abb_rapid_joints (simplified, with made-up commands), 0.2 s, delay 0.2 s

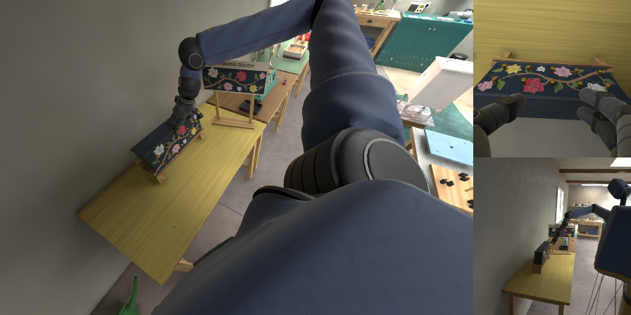R joints 111 59 -116 125 -58 -16 45, 730 -288 334, 44 14 -89, -29 96 1, 78, tips 0 -51 177, 15 49 178, -15 50 178. Torso joints 901. Base. Camera 109 -61 858, 43 -42 -80, -70 -71 0
MoveAbsJ [110.8,58.9,-116.4,125.5,-58.1,-16.3,45.4], v10, fine, tool0;
g_MoveTo 78.1;
Set_thumb [0.0,-51.0,176.7];
Set_index [15.2,49.3,178.2];
Set_middle [-15.2,49.8,178.3];
Set_torso [900.9];
Set_base [0.0,0.0,0.0];

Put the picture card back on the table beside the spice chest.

MoveAbsJ [111.3,59.2,-116.0,125.5,-58.6,-15.5,45.4], v10, fine, tool0;
g_MoveTo 75.5;
Set_thumb [0.0,-47.1,176.7];
Set_index [15.2,45.5,178.2];
Set_middle [-15.2,45.9,178.3];
